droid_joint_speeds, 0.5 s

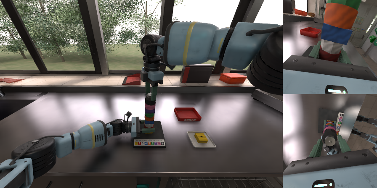R joints 144 5 -118 61 -49 88 115, 554 -43 284, 0 0 -100, -93 -37 0, 50. L joints 85 22 -91 69 4 40 -119, 556 -63 71, 6 -100 0, -100 -6 0, 51. Torso joints 461. Base. Camera 170 0 512, 86 0 -50, 0 -100 0

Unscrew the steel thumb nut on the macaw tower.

[0.11, -0.06, -0.21, 0.01, 0.21, -0.09, 0.98, 1.00, 0.00, 0.00, 0.00, 0.00, 0.00, 0.00, 0.00, 0.62, -0.001, 0.000, 0.000, 0.000]
